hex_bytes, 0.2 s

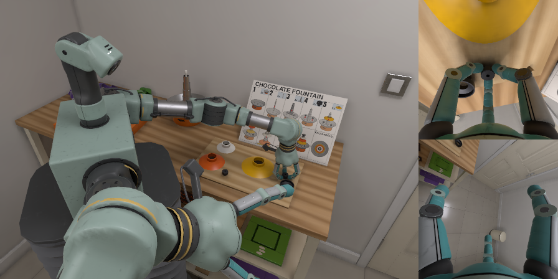R 73 374 268, 69 57 44, 70 -36 -62, 142, tips 0 -82 147, 71 41 147, -71 41 147. L 315 793 836, 12 99 6, 9 -7 99, 20, tips 0 17 146, 16 -10 147, -17 -9 146. Camera 820, 0 59 81, 100 0 0

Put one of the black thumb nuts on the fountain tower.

8008008008008008000008008008008008008008008008007F280B7A4800800800F5E800800800800800800800800800
